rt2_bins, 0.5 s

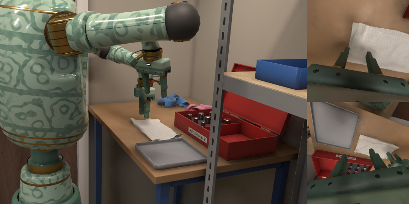R 355 -157 196, 18 10 -98, -50 87 0, 60. L 421 95 41, -1 0 -100, 0 -100 0, 46. Base. Camera -108 -1176 449, 40 88 -25, 92 -40 5

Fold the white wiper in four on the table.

0 128 128 128 128 128 128 116 131 127 111 128 127 127 149 128 128 128
